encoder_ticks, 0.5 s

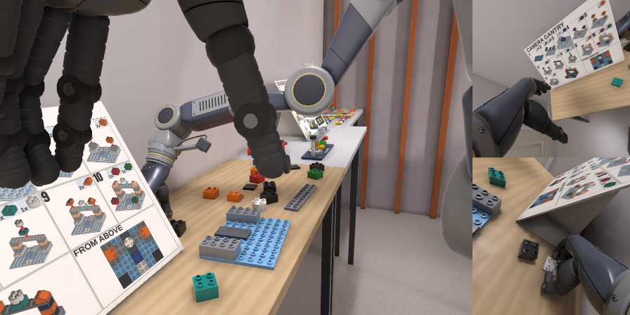R joints -9 40 17 37 27 -68 -85, 579 -77 -4, 0 0 -100, 33 94 0, 17, tips 16 21 107, 18 64 107, 7 43 73, -10 40 65, -21 39 58. L joints 38 14 -1 135 24 -115 -20, 349 311 260, 0 0 -100, -100 0 0, 96, tips 15 12 123, 21 -106 124, 4 -106 125, -13 -107 122, -28 -104 102. Torso joints 697. Base. Camera 275 452 296, 21 -94 -26, -98 -20 -5
1948,2509,2245,2464,2352,1273,1086,17,16,21,107,18,64,107,7,43,73,-10,40,65,-21,39,58,2475,2205,2041,3580,2318,735,1818,96,15,12,123,21,-106,124,4,-106,125,-13,-107,122,-28,-104,102,697,0,0,2048

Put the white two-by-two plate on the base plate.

1933,2475,2236,2630,2346,1160,1157,1,17,27,104,19,58,104,7,43,67,-9,40,60,-21,40,55,2475,2205,2042,3582,2319,734,1818,96,15,12,123,21,-106,124,4,-106,125,-13,-107,122,-28,-104,102,697,0,0,2048
